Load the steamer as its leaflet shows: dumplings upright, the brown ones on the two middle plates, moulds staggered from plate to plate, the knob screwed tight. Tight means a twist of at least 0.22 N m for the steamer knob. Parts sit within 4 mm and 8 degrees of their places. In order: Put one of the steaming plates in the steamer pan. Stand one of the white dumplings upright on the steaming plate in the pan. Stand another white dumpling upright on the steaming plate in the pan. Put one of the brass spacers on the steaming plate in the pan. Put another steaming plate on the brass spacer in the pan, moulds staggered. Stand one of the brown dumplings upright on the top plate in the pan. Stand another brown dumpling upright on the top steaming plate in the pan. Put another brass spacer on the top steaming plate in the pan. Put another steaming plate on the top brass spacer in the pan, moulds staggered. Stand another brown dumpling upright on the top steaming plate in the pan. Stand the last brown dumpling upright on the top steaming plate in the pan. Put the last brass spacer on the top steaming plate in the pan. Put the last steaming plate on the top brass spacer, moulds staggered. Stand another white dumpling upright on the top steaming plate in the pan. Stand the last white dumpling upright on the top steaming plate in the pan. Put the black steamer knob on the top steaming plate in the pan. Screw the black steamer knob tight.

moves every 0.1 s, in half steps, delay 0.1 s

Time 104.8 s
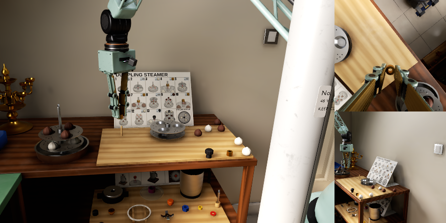C519 R446586509501600500440500420024e503431437

R399468497502486502500
R399466497502484502500
R399468497499484504500
R397468496499484504500
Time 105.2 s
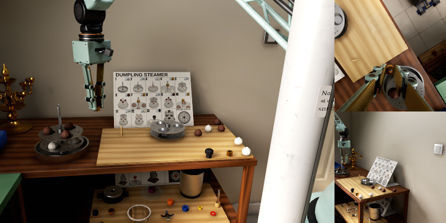C519 R423579508501600500450501413024e492438434

R399470499502486502500
R401472497502486502500
R415482497501484504500
R429488498501486504500
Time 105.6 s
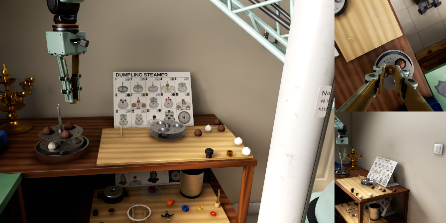C519 R404572508502600500459500409024e483446433

R451500500501490504500
R471508501
R489508502500498502500
R498500500
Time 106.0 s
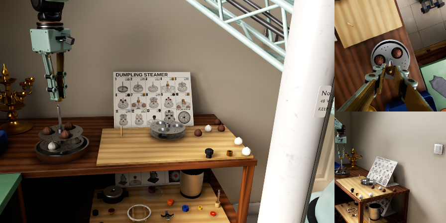C519 R392572507501600500466500406024e477453433

hold
hold
R500510502
R498520502
